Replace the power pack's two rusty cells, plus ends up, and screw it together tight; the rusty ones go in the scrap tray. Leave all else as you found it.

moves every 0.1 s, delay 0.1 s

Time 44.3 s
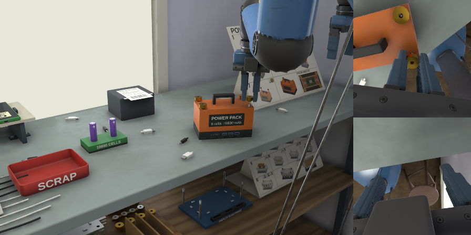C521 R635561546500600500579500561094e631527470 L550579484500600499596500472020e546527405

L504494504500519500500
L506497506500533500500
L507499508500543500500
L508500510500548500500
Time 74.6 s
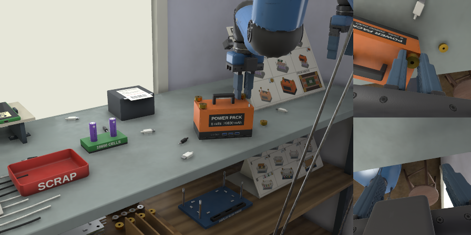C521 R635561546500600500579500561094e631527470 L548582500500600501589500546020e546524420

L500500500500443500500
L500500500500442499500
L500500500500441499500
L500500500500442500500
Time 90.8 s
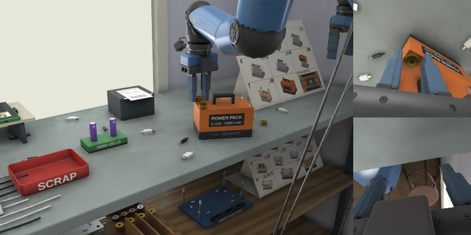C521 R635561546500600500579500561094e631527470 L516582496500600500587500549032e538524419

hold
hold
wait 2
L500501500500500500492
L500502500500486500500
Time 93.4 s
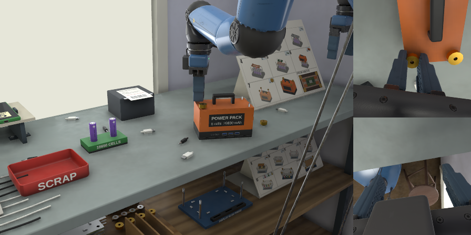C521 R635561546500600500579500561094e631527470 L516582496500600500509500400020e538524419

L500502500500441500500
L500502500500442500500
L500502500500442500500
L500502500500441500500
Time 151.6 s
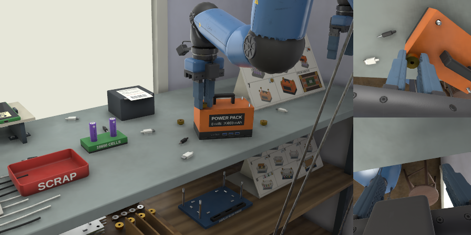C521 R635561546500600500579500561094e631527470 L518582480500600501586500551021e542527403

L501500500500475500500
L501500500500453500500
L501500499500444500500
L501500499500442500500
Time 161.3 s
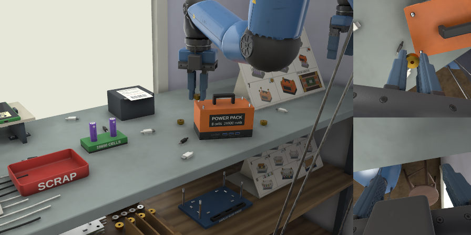C521 R635561546500600500579500561094e631527470 L512577480500600500589500455020e540527406

L481505502500551501500
L481517502500551500500
L481529502500550500500
L481535502500550501500
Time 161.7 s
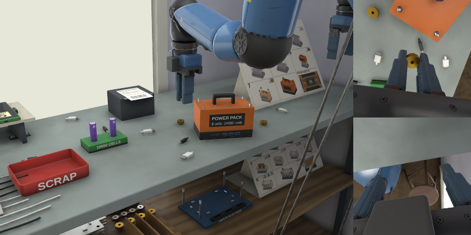C521 R635561546500600500579500561094e631527470 L503582481500600500532500405020e537526409

L481536502500550501500
L483535502500544500500
L487532501500535500500
L492525501501522500500
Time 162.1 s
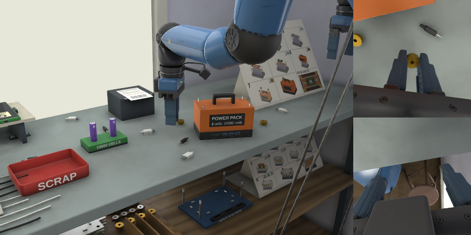C521 R635561546500600500579500561094e631527470 L495598482500600500464500407020e533525414

L497518500500510500500
L499509500500503501500
hold
hold
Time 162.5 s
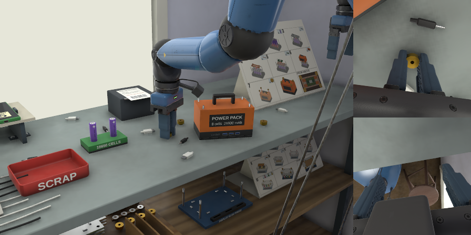C521 R635561546500600500579500561094e631527470 L493605482500600500450500413020e532524415

L501500500500500500521
hold
hold
hold
hold
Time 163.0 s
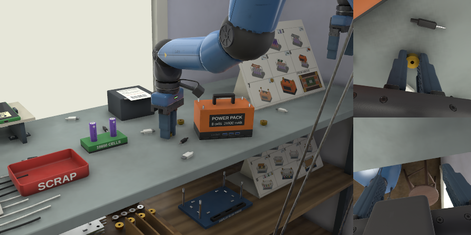C521 R635561546500600500579500561094e631527470 L494605482499600500450500413025e532524415

hold
L500498499
L500487499
L500473500
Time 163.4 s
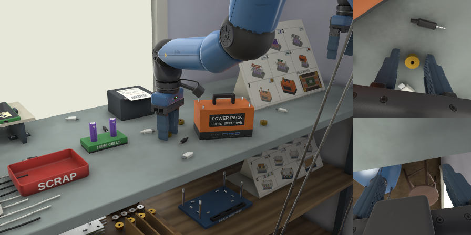C521 R635561546500600500579500561094e631527470 L494604482500600500450500413041e533525414

L500458501
L500448500
L503446500500499499500
L508450501500496499500
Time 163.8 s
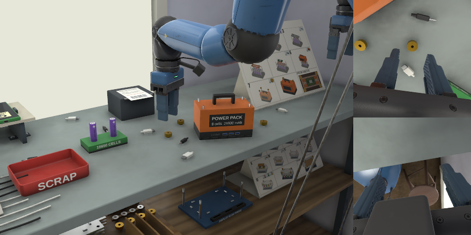C521 R635561546500600500579500561094e631527470 L494584482499600501450500413041e534525412

L523463504499488500500
L539477507499480500500
L550484510500475500500
L556487511500473500500
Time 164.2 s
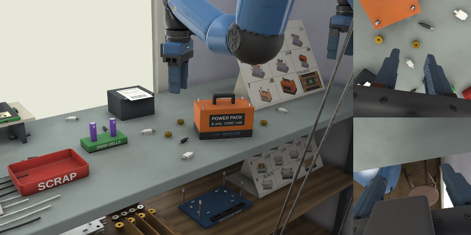C521 R635561546500600500579500561094e631527470 L506570484499600500471500404041e538526412

L555489509500473499500
L550491509500475499500
L535500507500482499500
L519508504500490499500
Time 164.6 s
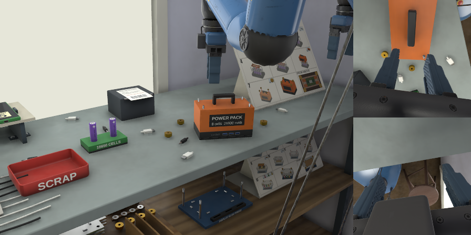C521 R635561546500600500579500561094e631527470 L529565489499600500509500400041e542526412

L509509501
L504506501
L502504500
L501501500
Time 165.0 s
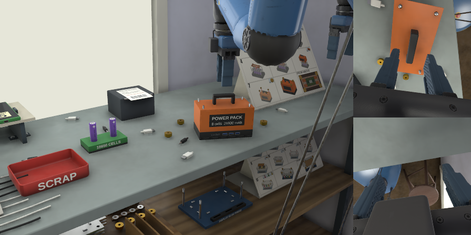C521 R635561546500600500579500561094e631527470 L533569490500600500515500401041e543526412

hold
hold
hold
L500506501
L500513501
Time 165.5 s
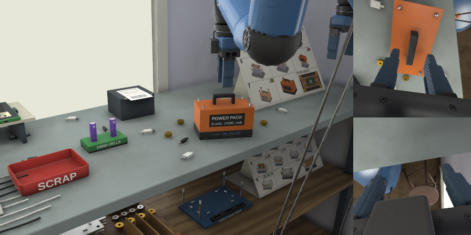C521 R635561546500600500579500561094e631527470 L533569490500600500515500401041e543526412

L500516500
L500517500
L500516500
L500514499
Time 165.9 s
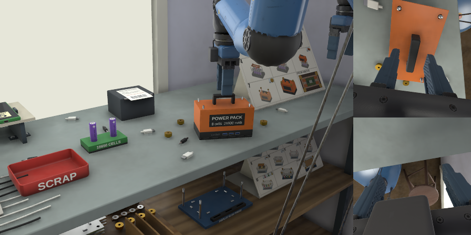C521 R635561546500600500579500561094e631527470 L533577490500600500515500401041e543526411

L500511499
L500509500
L500505500
hold
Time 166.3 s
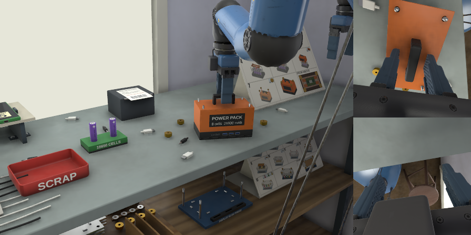C521 R635561546500600500579500561094e631527470 L533582490500600500515500401041e543526411

hold
L500499500500499500467
hold
hold
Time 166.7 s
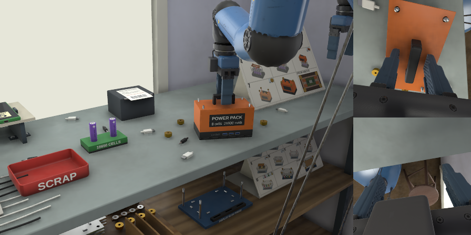C521 R635561546500600500579500561094e631527470 L533581490500600500516500401041e543526411

hold
hold
hold
hold
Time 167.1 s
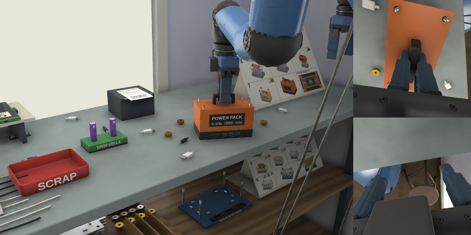C521 R635561546500600500579500561094e631527470 L533581490500600500516500401013e543526411

hold
L500499499
L500494499
L500488500
L500480500
L500474500
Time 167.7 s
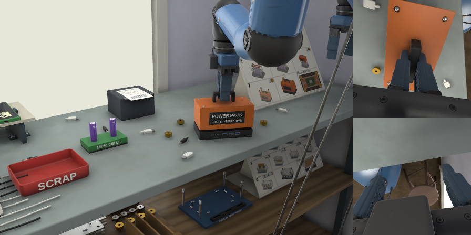C521 R635561546500600500579500561094e631527470 L533578490500600500515500401013e543526411

L500470500
L500469500
L500473501501500501500
L500479501502500501500
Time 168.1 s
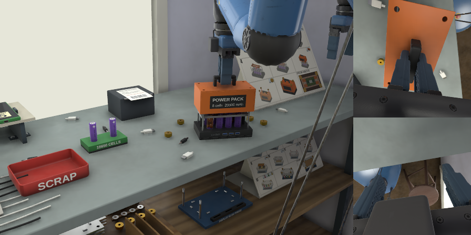C521 R635561546500600500579500561094e631527470 L533565490500600501515501401013e543526413

L500488500
hold
hold
hold
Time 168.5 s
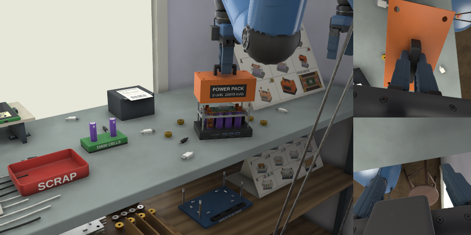C521 R635561546500600500579500561094e631527470 L533561490499600502515502401013e543526413

L499498505500499500500
L498496512500496500500
L496497525500490499500
L493499538500486499500
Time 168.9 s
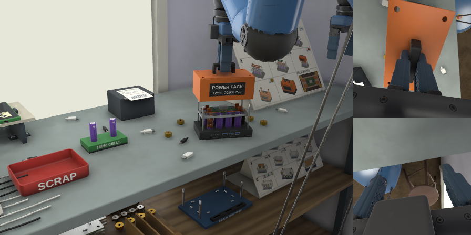C521 R635561546500600500579500561094e631527470 L532560496500600502523502403013e542524419

L491499548500483500500
L490500551500481500500
L491508546500482500500
L493518538500485500500
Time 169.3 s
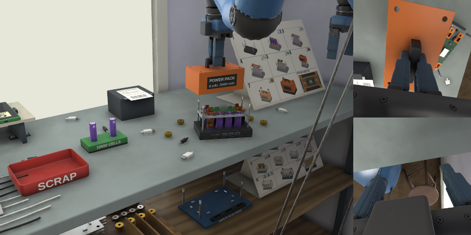C521 R635561547500600500579500561094e631527470 L527562517500600500549500413013e539515439

L494532528500489500500
L495542521501492500500
L497543515501494500500
L498537511501496500500
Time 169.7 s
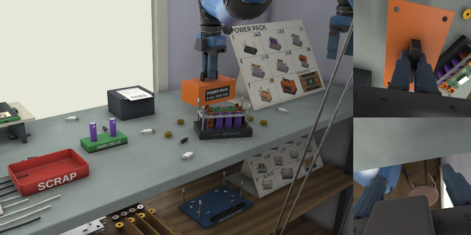C521 R635561546500600500579500561094e631527470 L525579527500600500560500420013e537508450

L499528506
L500518502500499500500
L500508500
hold
